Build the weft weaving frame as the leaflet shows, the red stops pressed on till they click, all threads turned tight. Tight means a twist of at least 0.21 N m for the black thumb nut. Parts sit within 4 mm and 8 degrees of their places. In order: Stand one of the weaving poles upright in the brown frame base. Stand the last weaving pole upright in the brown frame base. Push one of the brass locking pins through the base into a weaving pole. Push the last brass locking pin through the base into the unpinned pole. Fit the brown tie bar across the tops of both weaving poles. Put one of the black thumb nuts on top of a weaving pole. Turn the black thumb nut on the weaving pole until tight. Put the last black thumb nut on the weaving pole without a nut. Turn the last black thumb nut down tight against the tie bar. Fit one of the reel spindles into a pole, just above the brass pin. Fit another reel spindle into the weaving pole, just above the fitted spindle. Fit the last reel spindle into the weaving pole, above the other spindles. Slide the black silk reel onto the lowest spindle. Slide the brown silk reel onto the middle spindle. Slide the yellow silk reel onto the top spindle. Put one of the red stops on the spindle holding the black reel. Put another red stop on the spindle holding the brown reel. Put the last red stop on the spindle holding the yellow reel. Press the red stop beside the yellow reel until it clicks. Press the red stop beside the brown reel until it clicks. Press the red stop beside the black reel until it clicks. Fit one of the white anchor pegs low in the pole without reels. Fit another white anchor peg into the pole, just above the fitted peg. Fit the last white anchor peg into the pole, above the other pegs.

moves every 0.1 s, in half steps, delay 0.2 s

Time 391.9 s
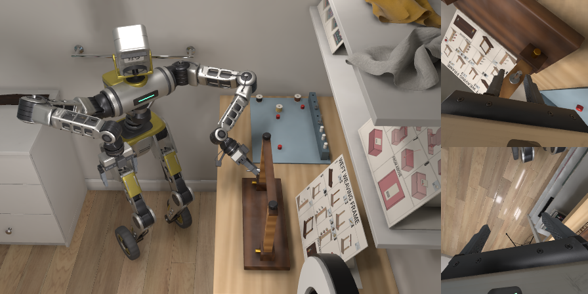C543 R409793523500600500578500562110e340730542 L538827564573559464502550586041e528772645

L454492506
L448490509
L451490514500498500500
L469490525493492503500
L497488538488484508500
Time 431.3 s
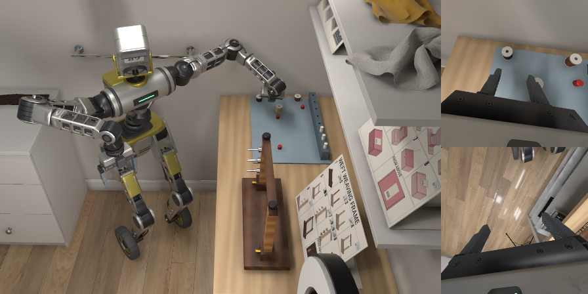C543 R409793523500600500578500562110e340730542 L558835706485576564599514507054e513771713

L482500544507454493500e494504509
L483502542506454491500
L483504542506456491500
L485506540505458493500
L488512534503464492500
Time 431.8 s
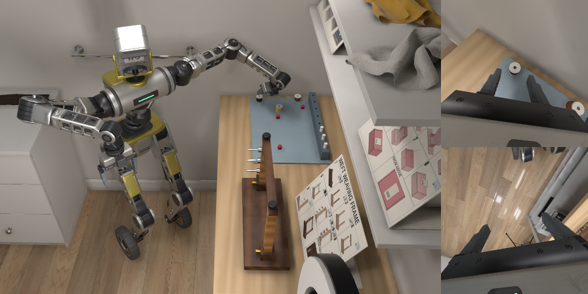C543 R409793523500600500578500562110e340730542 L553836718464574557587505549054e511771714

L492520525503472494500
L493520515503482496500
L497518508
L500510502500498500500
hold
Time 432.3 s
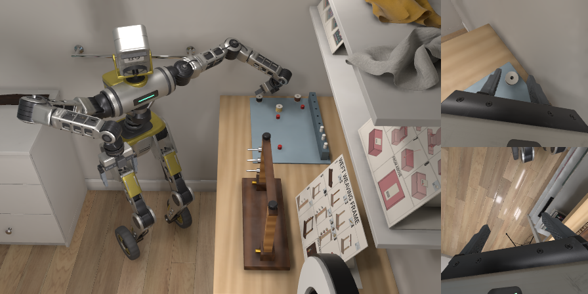C543 R409793523500600500578500562110e340730542 L551840724455574549573500568054e512771714

hold
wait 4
L498504500
L498510502
L498518502
L498524502
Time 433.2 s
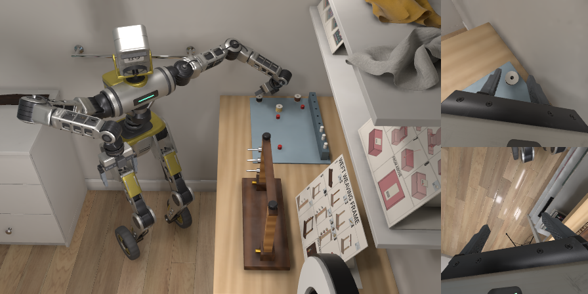C543 R409793523500600500578500562110e340730542 L551841724454574549573500568054e512772714

L495532503
L493536505
L495534503500500498500
L498528502
L498518502
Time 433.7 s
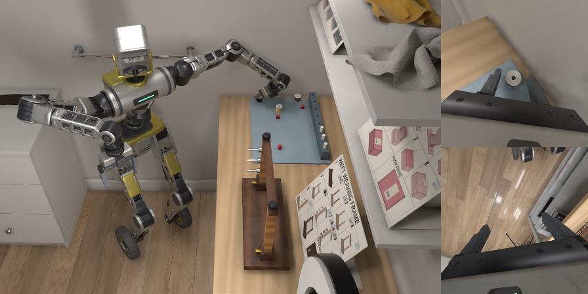C543 R409793523500600500578500562110e340730542 L550849725454574549573500568054e514773712

L498512502
hold
hold
hold
L500500500500500500460
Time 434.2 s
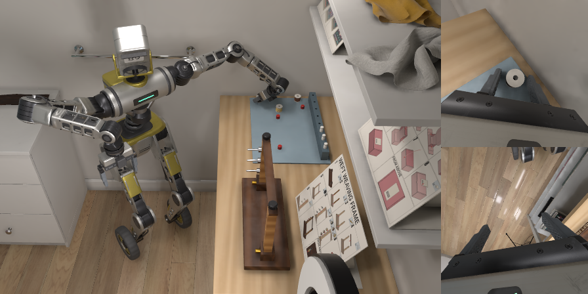C543 R409793523500600500578500562110e340730542 L549853725455574549573499568054e514774711

L500500500500500500460
L500500500500500500460
L500500500500500500490
L500500500500500500490
L500500500500500500490
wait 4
L500492500
L500480500
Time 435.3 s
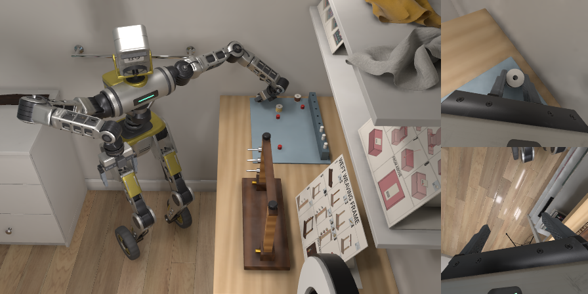C543 R409793523500600500578500562110e340730542 L549853726455574549573499568033e514774711

L500464498498498500500
L499452496
L498450486494496501500
L499454469488490500500
L498466451480486499500
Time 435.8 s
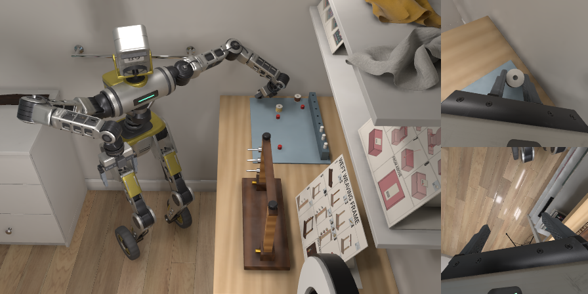C543 R409793523500600500578500562110e340730542 L549845725455575548572500569033e511771715

L497478438474482497500
L496484430470478497500
L497486426468478498500e495506507
L497488424468478498500
L497488424468478498500
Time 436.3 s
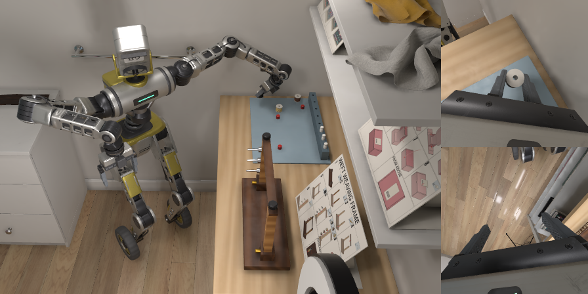C543 R409793523500600500578500562110e340730542 L549837711451584525562513577033e510769716

L497486424468478496500
L499486425468478496500
L499486425468478498500
L499486425468478498500
L499486423468478496500e491484507
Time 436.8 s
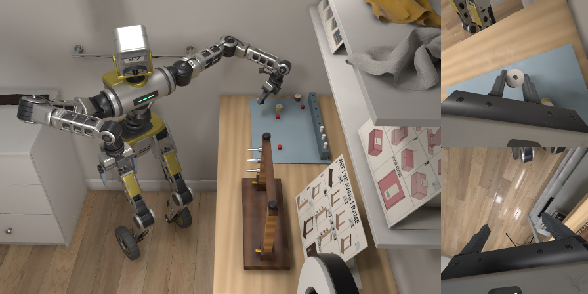C543 R409793523500600500578500562110e340730542 L548834690452587489547536581033e508770718

L496490420470478497500e493470503
L491498411470478497500e494460499
L487506400468478494500e494466499
L482512391469476493500e498484500
L481514389469476493500e500496500
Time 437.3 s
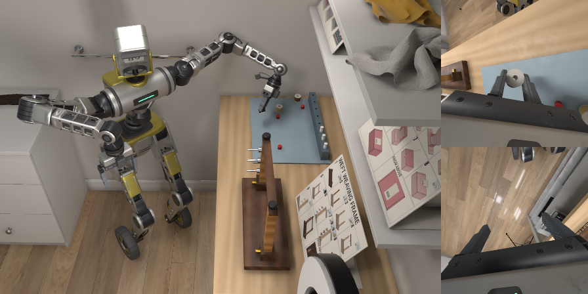C543 R409793523500600500578500562110e340730542 L547831665462579452530560574033e506763719

L479516387468476494500
L477518386470476495500
L477514388473476493500
L476512392473476491500
L474504402478474488500
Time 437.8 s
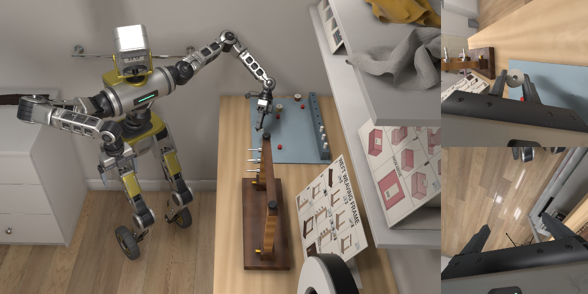C543 R409793523500600500578500562110e340730542 L543835637479565427519576562033e507764718

L473498412484470487500
L469490422490468486500
L466482427493466484500
L463478431495466483500
L465478433495466483500
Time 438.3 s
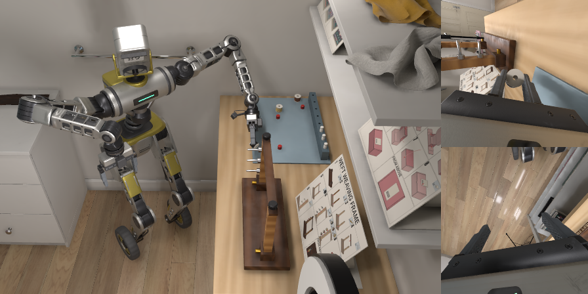C543 R409793523500600500578500562110e340730542 L536835611507551414513585552032e511769715

L467480435496464485500
L469476436495464485500e537582429
L466478437497464483500e534600409
L468480440496462485500
L470476438496464485500
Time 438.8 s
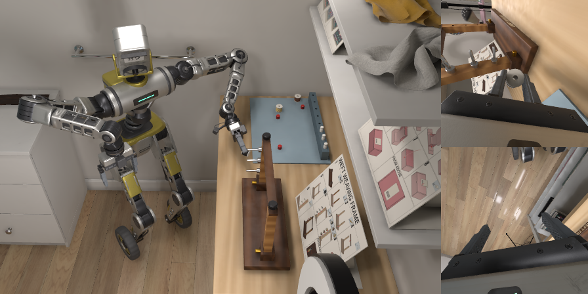C543 R409793523500600500578500562110e340730542 L525829590544543422508585551032e522788697

L473480443496466485500
L482484450496472487500
L493488460498478489500
L502494476499486494500
L506498487e500500480
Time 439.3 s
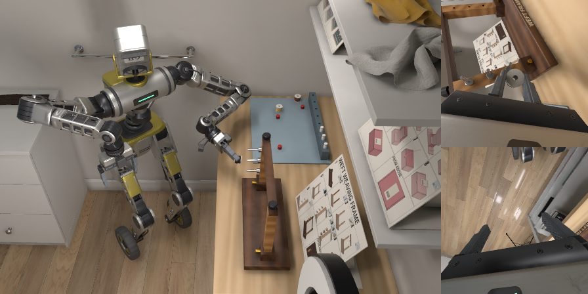C543 R409793523500600500578500562110e340730542 L519824575569534436504586551032e522808670

hold
L502500498
hold
hold
hold
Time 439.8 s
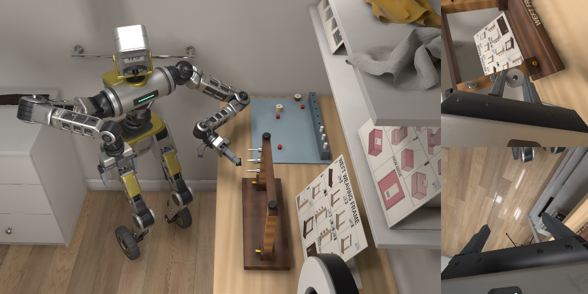C543 R409793523500600500578500562110e340730542 L520823572574532441503586551032e521810663

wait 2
L501504494
L502508488
L505514481
L507516473498502500500
L509516471
L508514477500502500500
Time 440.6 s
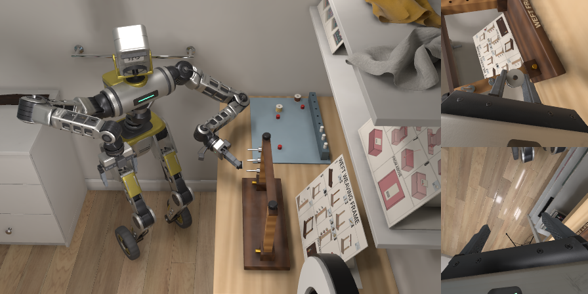C543 R409793523500600500578500562110e340730542 L521825568574532441503586550032e520811661

L507510485
L505504495
L502500498
hold
hold
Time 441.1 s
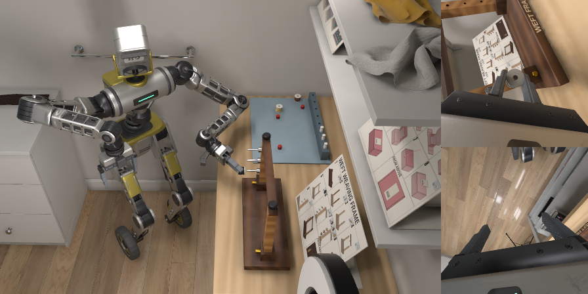C543 R409793523500600500578500562110e340730542 L523828564573532440504587550032e519812659

hold
L502498500
L504498501
L506500499
L506500499
L508500499
L508500499
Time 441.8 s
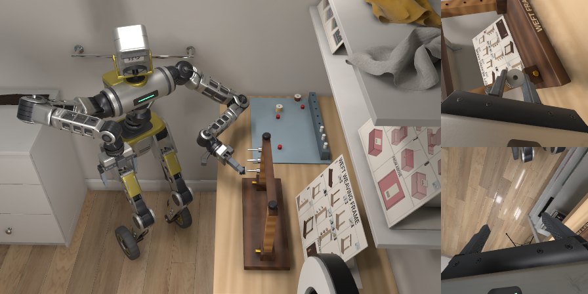C543 R409793523500600500578500562110e340730542 L524828564573532440504587550032e520812659

L510500500
L510500500
L510498500e507490505
L510498500
L510500500
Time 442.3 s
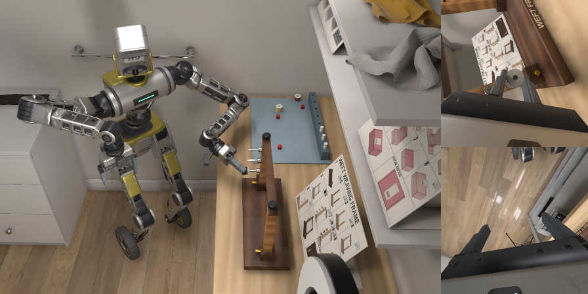C543 R409793523500600500578500562110e340730542 L526828564573532440504587550032e521810661

L510500500
L510500500
L512500500
L512500500
L510500500
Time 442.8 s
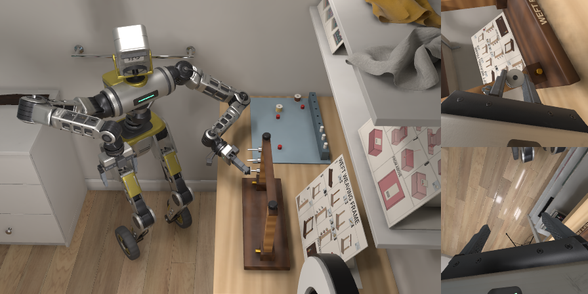C543 R409793523500600500578500562110e340730542 L529827564573532440504587550032e521809662

L510500500
L510500500
L510498500
L510498500
L510500500
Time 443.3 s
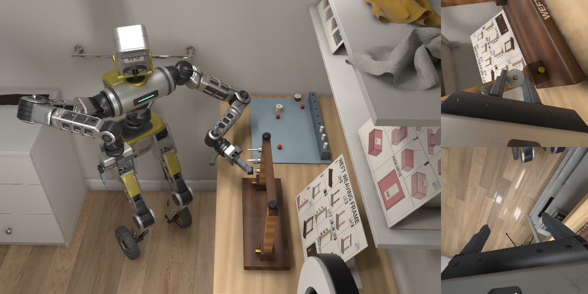C543 R409793523500600500578500562110e340730542 L532827564573532440504587550032e522808663

L510500500
L511500498
L508500499
L504500501
L504500501
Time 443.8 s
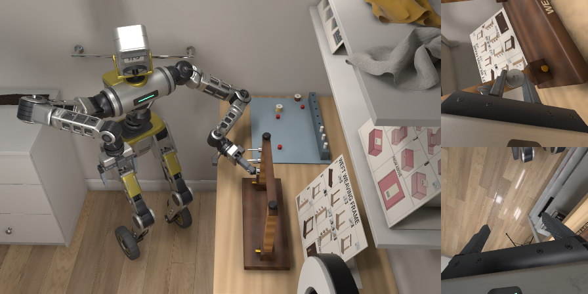C543 R409793523500600500578500562110e340730542 L535827563573532439504587550032e522808663

L504500501500500500500
hold
hold
L504500501500498500522
hold
hold
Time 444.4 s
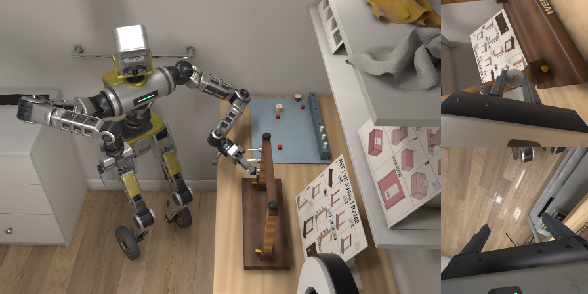C543 R409793523500600500578500562110e340730542 L535827564573532439504587550032e522808664

hold
L496500501
L489500502
L477498506
L464496510e499502496
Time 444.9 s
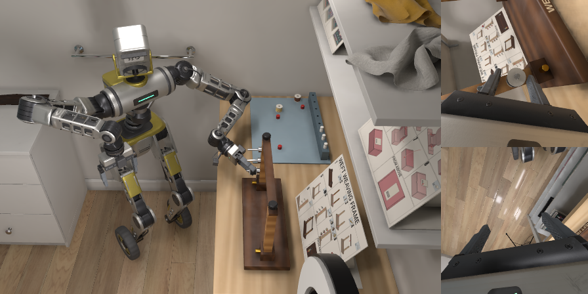C543 R409793523500600500578500562110e340730542 L535827564573532440503587550054e522808664

L456494517502502498500
L457494525504504499500
L471498538510510500500
L493500550521518498500
L518502562529524497500
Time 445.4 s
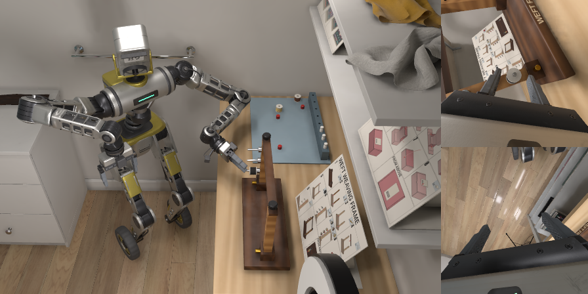C543 R409793523500600500578500562110e340730542 L525826568572533439505586551054e522809664

L534504571535530498500
L543506577539534497500
L547508581539534497500
L547508581539534499500
L547506581541534499500
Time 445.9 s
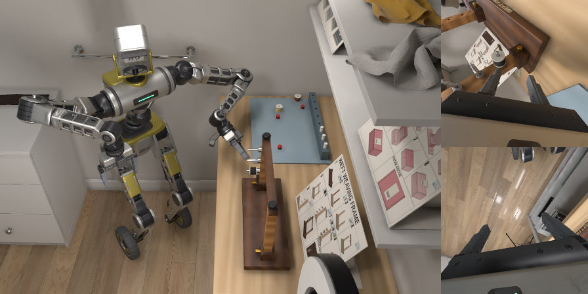C543 R409793523500600500578500562110e340730542 L531827588555552435524565572054e523787694

L546506583541536497500
L546506585539536497500
L546506585539534497500
L546508587541534497500e474478532
L545508589541536499500
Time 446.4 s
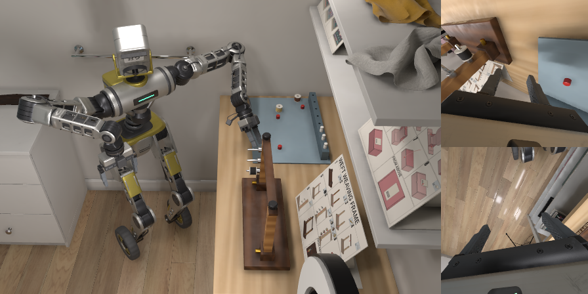C543 R409793523500600500578500562110e340730542 L543829609538572442548538579054e515772710

L545508589539538499500
L545508591539538499500
L545508591541536499500
L545506591541536499500
L547506593541536499500
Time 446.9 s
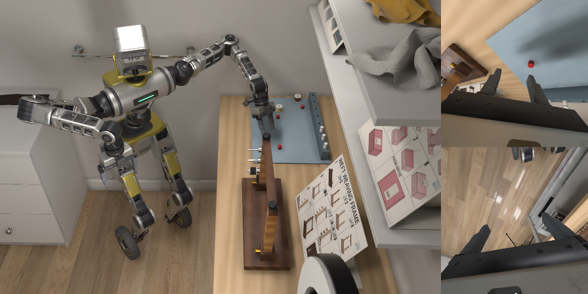C543 R409793523500600500578500562110e340730542 L557831636522591465576507565054e509766717

L549506594539536497500
L549508594539536497500
L551506594541536499500
L550506596541536499500
L550506596541536499500
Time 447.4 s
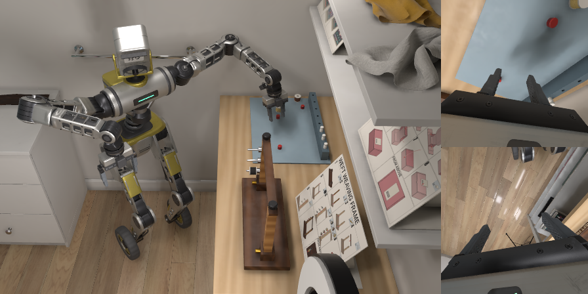C543 R409793523500600500578500562110e340730542 L570832662515599494593487534054e511767715

L550508598541536499500
L552508598541536499500
L552508598540536501500
L552508598540536501500
L552506598539536499500
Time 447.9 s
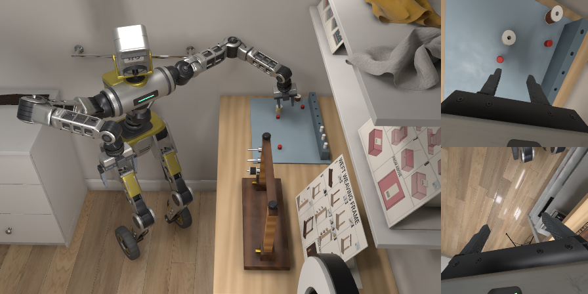C543 R409793523500600500578500562110e340730542 L583834690518595526598483495054e513769712

L552506596539536499500
L553508594538536501500
L548514584536532500500
L541520568529526499500
L529522546520520500500
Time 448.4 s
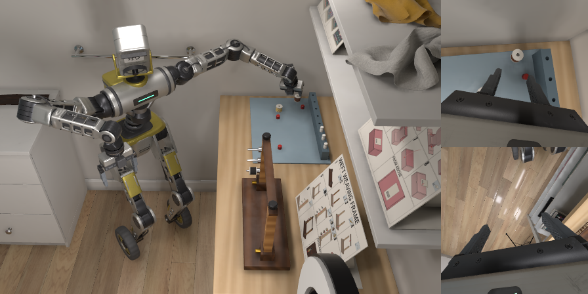C543 R409793523500600500578500562110e340730542 L597836717529582550591494458054e515772710

L516520525513512498500
L507516507
hold
L502502500
hold
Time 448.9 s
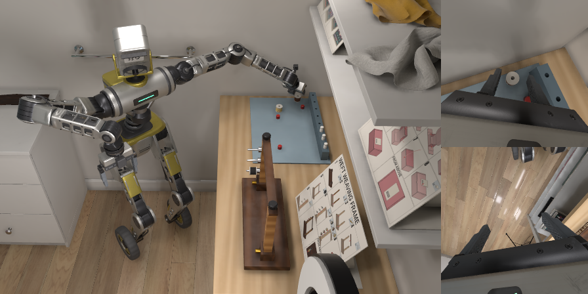C543 R409793523500600500578500562110e340730542 L602841725535574557585500447054e516774708

L500500500
hold
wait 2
L500504500
L502508500
L502516502
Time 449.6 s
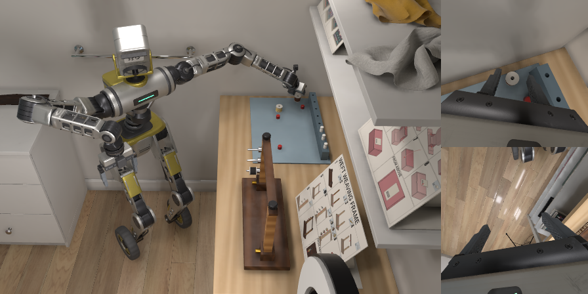C543 R409793523500600500578500562110e340730542 L602841726535574557585500447054e516774708

L502524502
L502534502
L503538505
L503534505
L502528502
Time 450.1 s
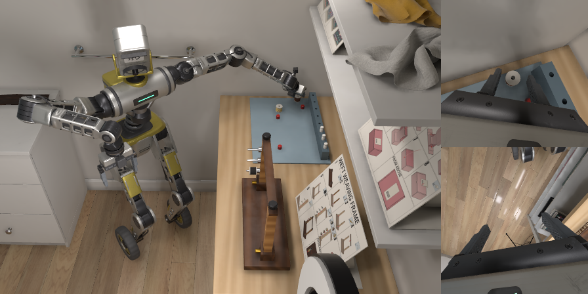C543 R409793523500600500578500562110e340730542 L602848726535574557585500447054e518778706

L500518502
L500510502
hold
L500502500
hold
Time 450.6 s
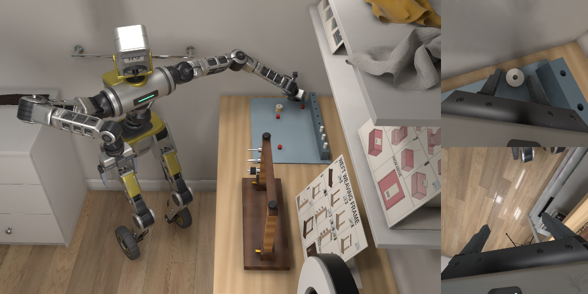C543 R409793523500600500578500562110e340730542 L603853727535574557585500447054e519781704

hold
L500500500500500500460
L500500500500500500460
L500500500500500500460
L500500500500500500490
L500500500500500500490
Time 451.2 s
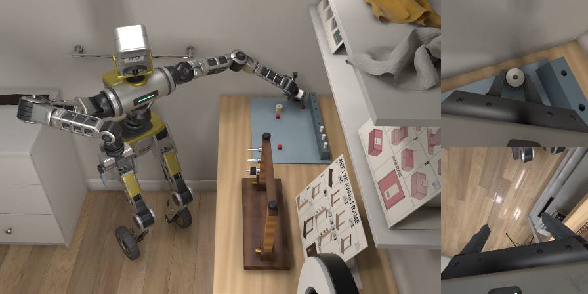C543 R409793523500600500578500562110e340730542 L603853727535574557585500447033e519781704

L500500500500500500490
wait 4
L500492500
L500480500
L500462498
L499448494500502500500
L495444483502508498500
L493448468507514497500
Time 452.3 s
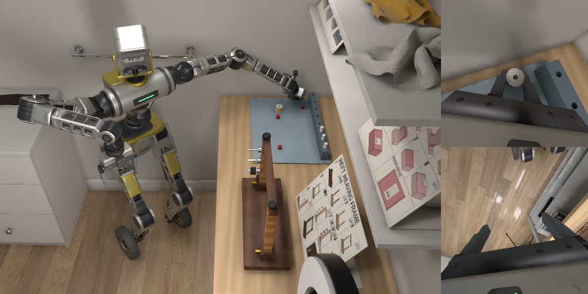C543 R409793523500600500578500562110e340730542 L603849727536574557585500447033e518779706

L491458450511522494500
L487466435515528495500
L484472428517530493500e487484516
L482476426516532493500e487492516
L483476424516532493500e493490507
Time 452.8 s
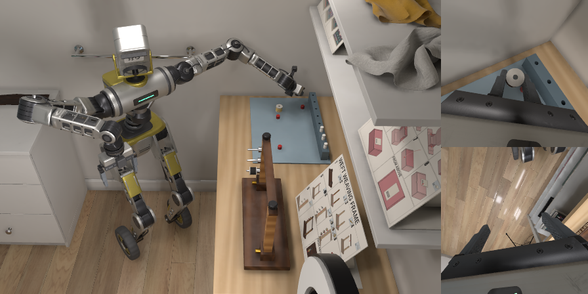C543 R409793523500600500578500562110e340730542 L600835714550567556573503432033e513769712

L483476422517532493500e498490502
L481478422518532491500e497498504
L481476422516532489500e500502500
L476478419517530487500
L472482418515528484500
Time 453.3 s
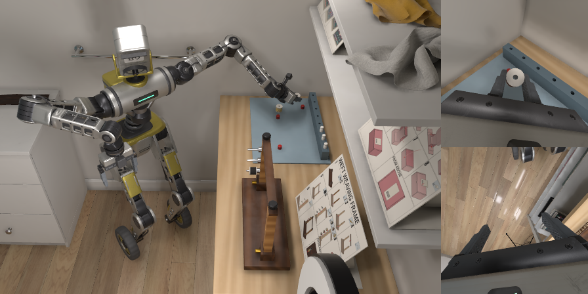C543 R409793523500600500578500562110e340730542 L596829694568555548552510415033e512767714

L468484417514528480500
L464484417514526476500
L460486414514524476500
L460486414514524476500
L462484414514526476500
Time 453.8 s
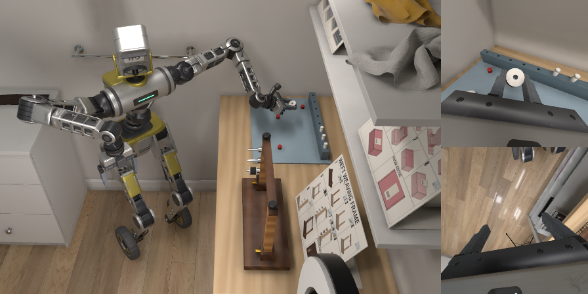C543 R409793523500600500578500562110e340730542 L588823671587535533529516406033e514770711

L460484414514526476500
L458484414515526474500
L458484414515526474500
L458486414514524476500
L459486412514524476500
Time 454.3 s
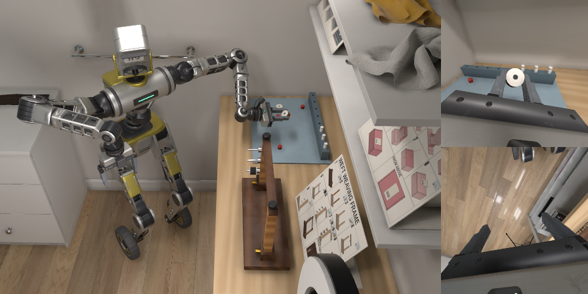C543 R409793523500600500578500562110e340730542 L577819647599510514511525404033e519781704

L459484412514526476500
L456484413513526474500
L450488414515524474500e508536457
L444494415516522476500
L435496418514518476500
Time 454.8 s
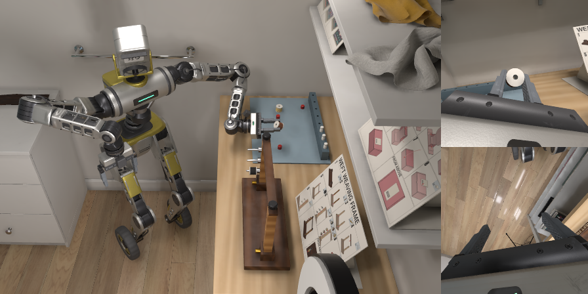C543 R409793523500600500578500562110e340730542 L564815620598485488494539408033e522796691

L427502420515516474500
L420506423517514474500
L418508423517512474500
L416510422517510474500
L416510422516510476500
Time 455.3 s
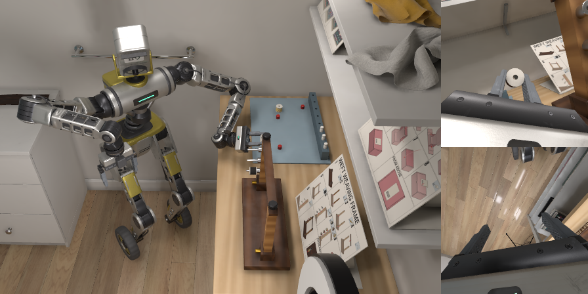C543 R409793523500600500578500562110e340730542 L546815600590468470491553416033e521806679

L420508425516512476500
L425508428516512476500
L444506439514510480500
L466502451508506487500
L487498469505504493500
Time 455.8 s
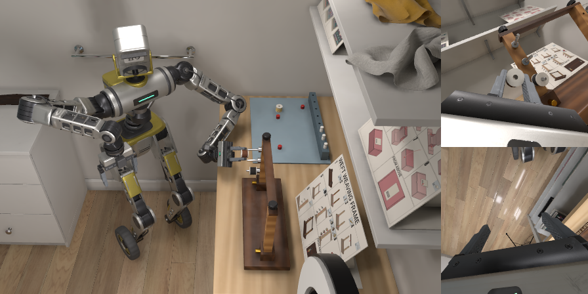C543 R409793523500600500578500562110e340730542 L523817577576453455498568427033e515818659

L501498484
hold
hold
hold
hold
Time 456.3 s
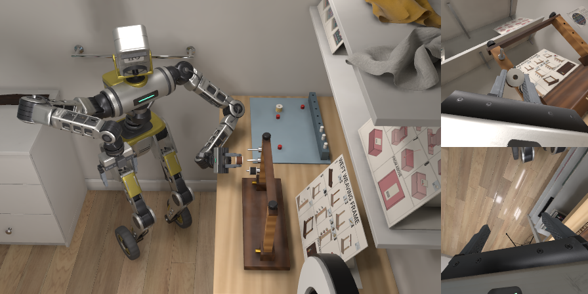C543 R409793523500600500578500562110e340730542 L520817571572451451500571429033e515818656

L502500500500500498500
hold
hold
hold
L501494496
L502490490500502500500
